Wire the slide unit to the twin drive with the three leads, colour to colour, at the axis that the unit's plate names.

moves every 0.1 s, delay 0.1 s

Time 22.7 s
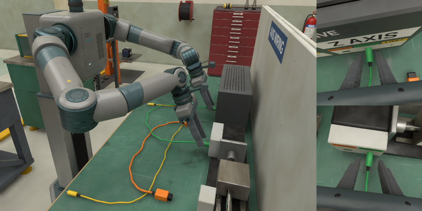C527 R544631431542590489471502404045e449575388 L567633503543590490471504404032e532584594

R457476468 L470476497
R458483456499499501500 L467478488499501501500
R459490449 L465483480499501501500e502493478
R459495446 L465488475499501501500e504484474
R459500446 L465497473499502501500e502488472
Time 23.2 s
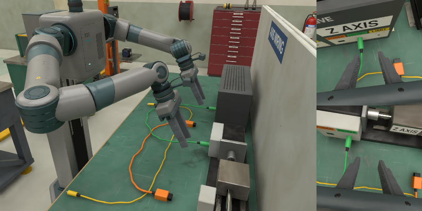C527 R527623415542590489471501404045e430569378 L554624499543590488470502405045e533582591

R459505446 L466505473e499497471
R460511448 L467513475499502501500
R461515449 L470518477
R464517452499500501500 L475518481499502501500
R467517457 L480517485
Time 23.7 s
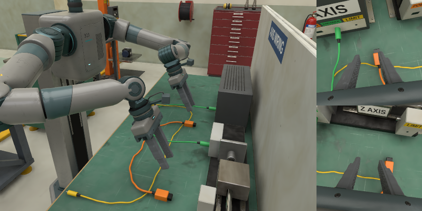C527 R510628392541590489472501404045e404565372 L540628488542590487468501405045e532581579

R474514466 L485513489
R480510475 L489510492
R489505486
R494502494
L498500501
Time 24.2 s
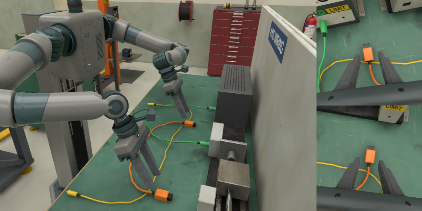C527 R501633380541591488472500404045e390562371 L535633483541590486467501406045e530585574

hold
hold
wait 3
R502498501
hold
hold
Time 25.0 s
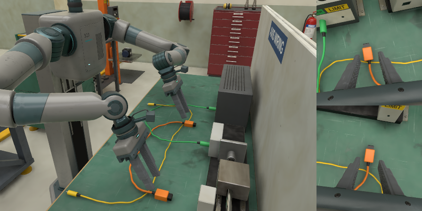C527 R501633380541591488472500404045e390562371 L535633483541590486467500406045e530585574

L500499501
hold
hold
R503508500 L502508503499498500493
R507518499e511504500 L504518504499497500500
R511526498500501500500e517509501 L508526503500497500500
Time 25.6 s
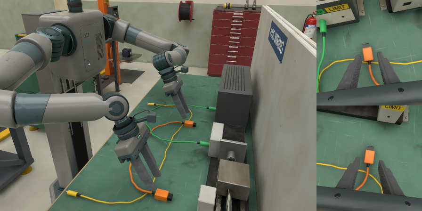C527 R502634379541591488472500404045e391562371 L535634483541590486468500405038e530585574

R512527497 L510526500500498500500
R510524498 L509522499
R507518498 L507518499
R504510499 L504511500
R502504501
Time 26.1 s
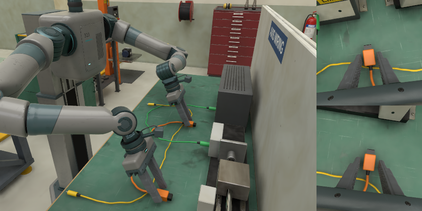C527 R506645378540591488471500404045e396566371 L539645483541590487470500405038e528590575

R500500501
hold
R499498501499500499460 L499499501500500500462
R499498501499500499460
R499498501500500500463
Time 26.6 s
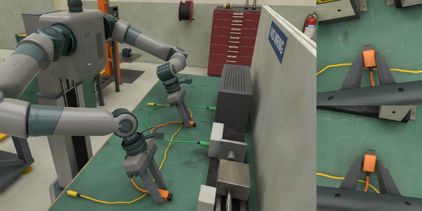C527 R507646378541590487471500404028e397567371 L540645483541590487470500405027e528591575

hold
hold
hold
R500485501 L499491501
R500471503 L499482501
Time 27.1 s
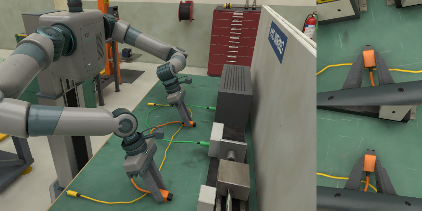C527 R506646378541591488471500404027e397567371 L540645483541590487470500405027e528591575

R503457509 L500471501
R506452520 L501465504
R513459535 L504463511
R518470549e533501502 L508465520
R522481558e542504504 L513474530
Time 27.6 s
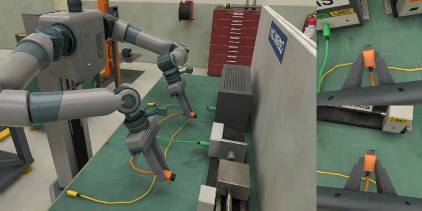C527 R509629385541590488471500404027e399564371 L540633485542590487470500405027e530585575

R524486562 L516482537500499500500
R524491563 L518490542
R523494563 L518494543
R523497563 L518498543
R524501563 L518501543
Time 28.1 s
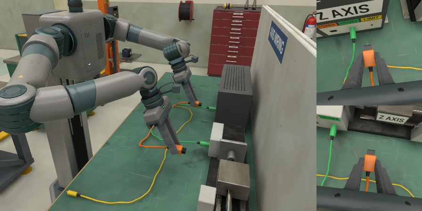C527 R520625411541591488471500404027e418567374 L548627500542590487470500404027e533581590

R524505564e558513523 L518505543
R524508563e557514526 L519507542
R523510563e556514529 L522510536
R524512560e554515532 L524512529
R528515548 L525513517500499500500
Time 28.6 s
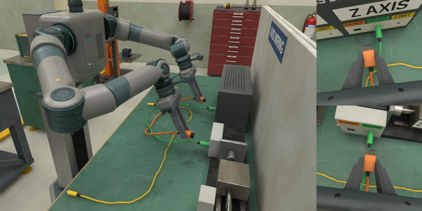C527 R531628437540591488471500404027e442572383 L557630517542590487470500404027e532581608

R532518533 L524513507
R530517516 L519511500
R524514505 L514507498
R514507500 L507503498
hold
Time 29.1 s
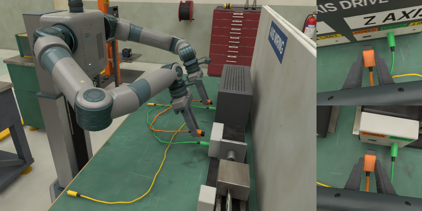C527 R543635448540591488471500404027e457578394 L566635519541590488471500404027e531583612

R501499500
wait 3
R499499500
hold
R499499500
R499499500
hold
hold
R502499499 L503499500
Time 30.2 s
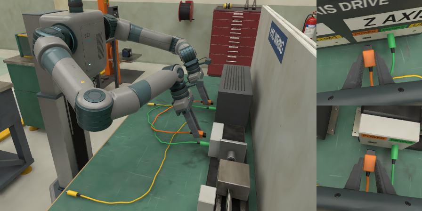C527 R544636447541591488471500404027e457578394 L566635519542590488471500404027e531583612

R508499498 L508499498
R512499497 L511499497
R512499497 L511499497499500500500
R509499497 L509499498
R506498498 L507499498
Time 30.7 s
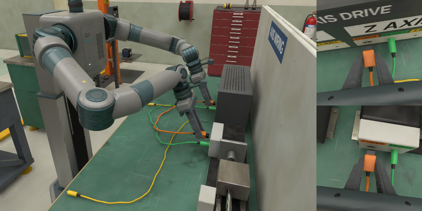C527 R547636446540591488471500404027e459578395 L569636518541590488471500404027e531583611

R505498498 L506499498
R506498499 L506499498
R507499498 L507499499
R509500497 L508499498
R509500497 L509499498
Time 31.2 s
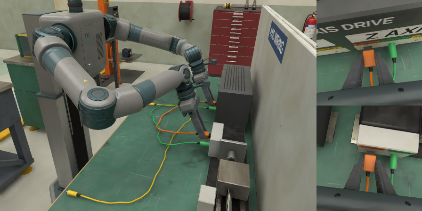C527 R550636446540591488471500404027e460578396 L572635517541590487471499404027e531582610

hold
R506500498 L507499499
R507500498 L508499499
R508500497 L508499498
R509500497 L509499498
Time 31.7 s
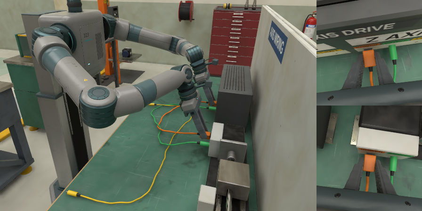C527 R551636445540591488471500404027e461578397 L573635517540591487471500404027e531582609

L510499498
R509500497
L510500498
R506500498
hold
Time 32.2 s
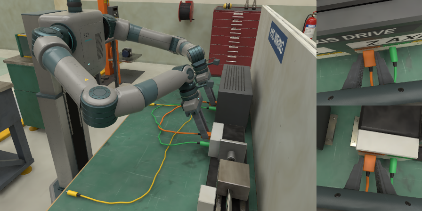C527 R552636445539591488471500404027e461578397 L574635517540591487471500404027e532582608

hold
R503500499 L503499500
R500500500 L500499501
R498500501 L498499501
R496500501 L496499502
hold
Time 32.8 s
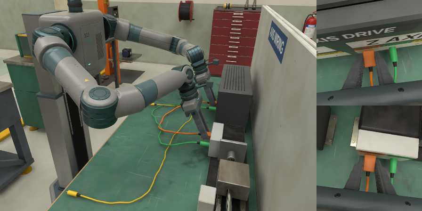C527 R552636445540591488471500404027e461578397 L574635517541590487471499404027e531582609

R496500501500500500518 L496499502500500500518
L497499502
R498499501
hold
R498497501 L499498500
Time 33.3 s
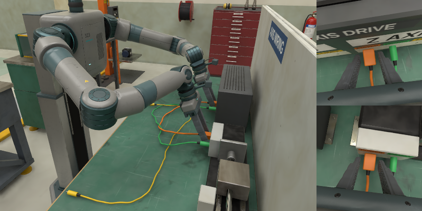C527 R551636445541591488471500404045e460578396 L573635517541590487471499404045e531582609

R490489503 L494494502
R479479504500500500485 L488487504
R463473498501500502500 L480480506
R450473488501500506500 L473476508500499502485
R442480474502500510500 L465478509501498506500
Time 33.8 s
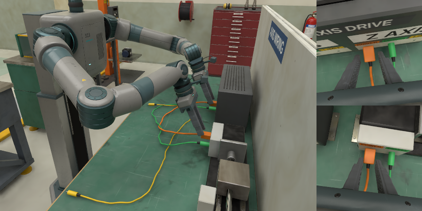C527 R545631446540591488471500404030e458576394 L570632518541590487471499404045e531581611

R440487465503500512500 L459482509501498510500
R439493460504500513500 L456487509501497513500
R438494459504500514500e451484472 L455491510501496515500
R437495459504500514500e450484475 L454493510502495516500
R437496459504500515500e449484478 L454495511502495516500e503490500
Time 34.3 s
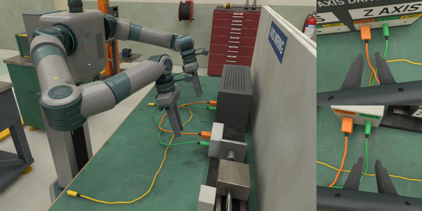C527 R521625432526596492471500404030e440570382 L554625522529595489475496403030e532579612

R437498458504500515500 L454497510502496516500e503486502
R437499458504500514500 L454499510502496516500e502488503
R438501459504500514500 L454501510502495517500e502487504
R438502459504500514500 L453503511503495517500e501491504
R438504459504500514500 L454505511503495517500e500497503
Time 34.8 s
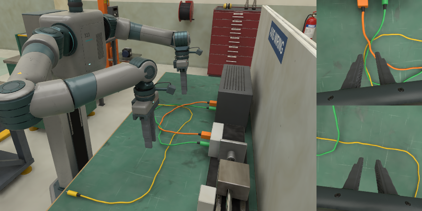C527 R494625414506600498471500404030e416563373 L535624526508599493482494402030e532575614

R438506459504500514500 L454507511503495517500
R438508460504500514500 L454509511503495516500
R439509460504500514500 L454510510503496516500
R439510460504500514500 L455511510503496516500
R440510461503500513500 L457512510503496515500
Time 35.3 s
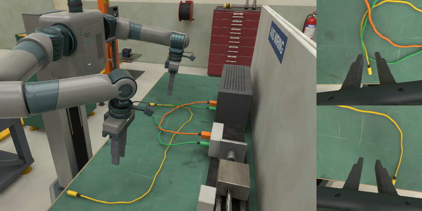C527 R468628396486599505472501404030e395560371 L516628530485599497491496401030e532576615

R443509462503500513500 L463511509503496513500
R447509466503500512500 L468509508503497511500
R457507472502500509500 L476506507503498509500
R468505480501500507500 L482504505502499506500
R482502489 L489502503501499504500
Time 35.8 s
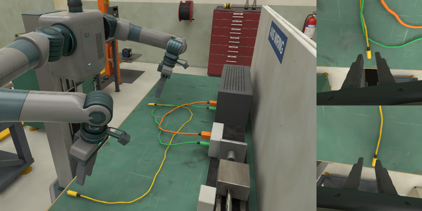C527 R445632381469595510471501404030e381557371 L500632533467594500496499400030e530583617

R491500496500500502500
hold
hold
hold
R498508503 L497509501500504499500
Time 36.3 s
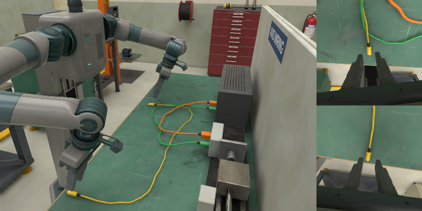C527 R440633378466593511471500404030e379556372 L498633534464593501497500400030e529584617

R496518505 L495518501500507499500
R493525506 L492526501500507500500
R492526505 L491527502
R491523504 L491525502500502500500
R492518504 L492520502
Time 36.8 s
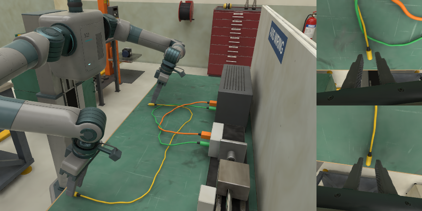C527 R438642379466593511471500404030e378557372 L495641534464593504490500400030e528588615

R495511503499500500500 L494513501
hold
hold
hold
R499499501500500500470 L499499502500500500470
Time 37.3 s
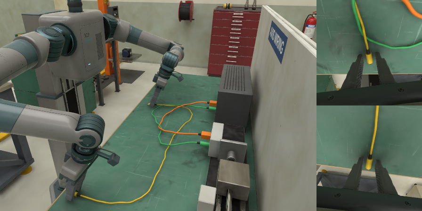C527 R437646380466593510471500404030e378558372 L494646534464593504490500401030e527592615

hold
hold
L500499501
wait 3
R500486501502496500500 L500486501498505500500
R502472499503491499500 L502472501495511499500
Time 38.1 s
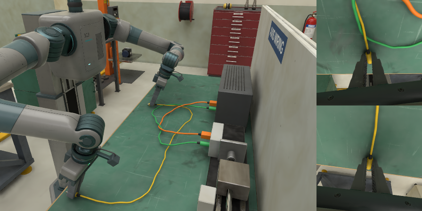C527 R437646380466593510471500404013e378558372 L494646534464593504490500401012e527592615

R510460493505482495500 L512459501491520497500
R520455485506474492500 L522456502489529495500
R532457476506467490500 L535458502487535492500e511464501
R541462469505463488500 L542463501487539489500e511457504
R546466465504460487500 L547466501487541488500e509457506
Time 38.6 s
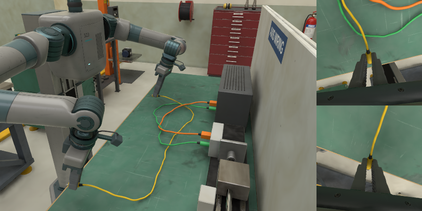C527 R442631375471595508499508400013e378556372 L500631534470595502460490409012e530582616

R547467464503459487500 L548467501488542487500e506463506
R547467464501459487500 L547468502490542487500
R546467465500459488500 L547468502492542486500
R545470467498458489500 L545471500493543486500
R544474471497458490500e524498499 L544473497495543486500e503469503
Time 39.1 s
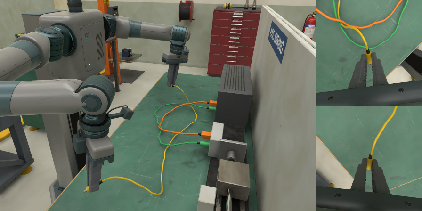C527 R462617359487599500557507418013e387556371 L521617534488599499413489452012e533567618

R543479476496458490500e523497499 L540479494497544486500e503468499
R541483481496458491500e520498500 L537483491498544486500
R539489487495458492500e519500500 L532489487499544487500
R537494493494458493500 L528494483501544488500
R535499499494457494500 L524499479503543488500
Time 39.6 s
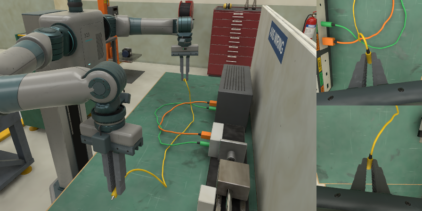C527 R481609349503600493594495466013e396555370 L538609531506600495401507514012e534556618

R533504504493457495500 L520504475504544488500
R531510510493458495500 L516510472505544488500
R528515515492458495500 L512516469506544489500
R526520520492458496500 L508521466507543489500
R525524524492458496500 L505525463508543489500
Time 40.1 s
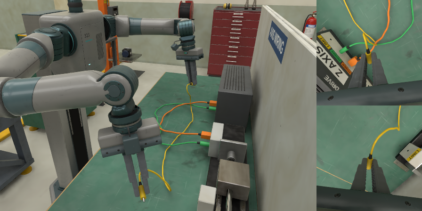C527 R495612350517598489595487529013e400557371 L547611519519598493433518572012e536556609

R525526527491458497500 L504527461509543490500
R524527528490459497500 L504527461510543490500
R524527528489459496500 L504527461511543490500
R525527526489461496500 L505527462511541489500
R528527520490467497500 L512528465509535491500
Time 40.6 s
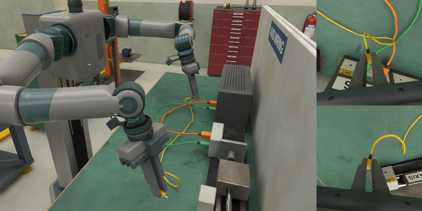C527 R506623360528595489559492580013e402561371 L549623503528596492491511599012e537558593

R532526512492476498500e526511504 L519527470507527493500
R531522504495486499500 L524523479504517496500
R525515499 L522517488502508497500
R514508499499498499500 L515509495
R505502500
